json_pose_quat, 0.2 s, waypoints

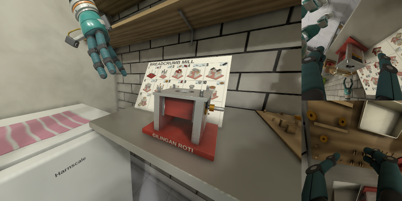R 282 -649 122, -3 2 -100, -79 62 4, 57, tips 0 -38 146, 12 37 147, -12 36 147. L 515 -44 196, -14 -40 -91, 94 -33 0, 126, tips 0 75 146, 12 -74 146, -12 -74 147. Base. Head -20 14. Camera 196 -32 185, 91 -33 -24, -34 -94 0
{"right": {"position": [0.282, -0.649, 0.122], "rotation": [0.009, 0.438, -0.899, -0.016], "gripper": 0.057, "thumb": [0.000, -0.038, 0.146], "index": [0.012, 0.037, 0.147], "middle": [-0.012, 0.036, 0.147]}, "left": {"position": [0.515, -0.044, 0.196], "rotation": [0.124, 0.798, 0.563, -0.176], "gripper": 0.126, "thumb": [0.000, 0.075, 0.146], "index": [0.012, -0.074, 0.146], "middle": [-0.012, -0.074, 0.147]}, "base": [0.000, 0.000, 0.000], "head": [-0.349, 0.245]}

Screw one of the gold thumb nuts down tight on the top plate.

{"right": {"position": [0.261, -0.695, 0.108], "rotation": [0.005, 0.389, -0.921, -0.014], "middle": [-0.012, 0.036, 0.146]}, "left": {"middle": [-0.012, -0.074, 0.146]}}
